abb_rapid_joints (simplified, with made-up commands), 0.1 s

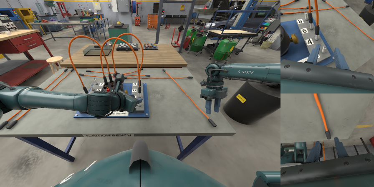R joints 108 51 -128 84 -69 97 12, 408 -375 70, -49 -11 -87, 24 -97 -1, 40. L joints 83 41 -95 135 -152 63 73, 431 20 137, 66 -48 -58, -58 -81 0, 40. Torso joints 333. Base. Head 0 43. Camera 112 0 466, 73 0 -68, 0 -100 0
T_ROB_R: MoveAbsJ [107.9,51.0,-128.4,84.3,-68.5,96.7,11.6], v10, fine, tool0;
T_ROB_R: g_MoveTo 39.7;
T_ROB_L: MoveAbsJ [83.0,41.4,-94.8,134.8,-151.8,62.6,73.2], v10, fine, tool0;
T_ROB_L: g_MoveTo 39.8;
Set_torso [333.1];
Set_base [0.0,0.0,0.0];
Set_head [0.0,43.0];

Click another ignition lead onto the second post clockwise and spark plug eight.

T_ROB_R: MoveAbsJ [107.2,50.9,-128.5,84.0,-68.7,96.2,11.4], v50, fine, tool0;
T_ROB_L: MoveAbsJ [83.0,41.5,-94.8,134.8,-151.8,62.5,73.1], v10, fine, tool0;
Set_base [-0.1,0.0,0.0];
Set_head [-0.1,42.9];
